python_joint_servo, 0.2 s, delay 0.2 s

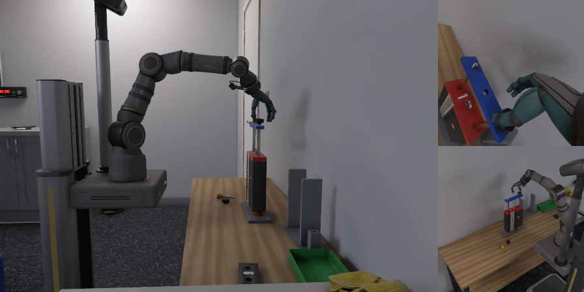R joints -48 19 -56 85 39 54 -41, 553 79 381, 0 0 -100, 91 40 0, 50, tips 18 8 104, 20 70 106, 6 70 105. Torso joints 527. Base. Camera 345 -1184 438, 3 99 -13, 100 -3 0
arm.servo_j([-0.831, 0.337, -0.970, 1.486, 0.685, 0.935, -0.713])
arm.gripper.move(0.050)
arm.move_thumb(0.018, 0.008, 0.104)
arm.move_index(0.020, 0.070, 0.106)
arm.move_middle(0.006, 0.070, 0.105)
torso.move(0.527)
base.move(0.000, 0.000, 0.000)

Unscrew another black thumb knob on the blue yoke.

arm.servo_j([-0.846, 0.261, -0.989, 1.560, 0.640, 0.919, -0.743])
arm.gripper.move(0.051)
arm.move_thumb(0.011, 0.008, 0.104)
arm.move_middle(0.006, 0.071, 0.105)
